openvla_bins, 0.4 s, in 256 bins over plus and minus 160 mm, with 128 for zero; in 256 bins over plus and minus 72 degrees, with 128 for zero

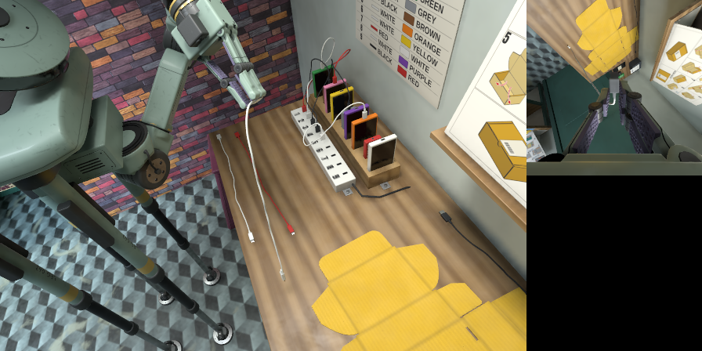R -26 -134 533, 56 82 8, 73 -46 -50, 15. Base. Camera 798, -20 -63 -75

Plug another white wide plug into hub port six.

172 175 141 138 128 143 24 128 128 128
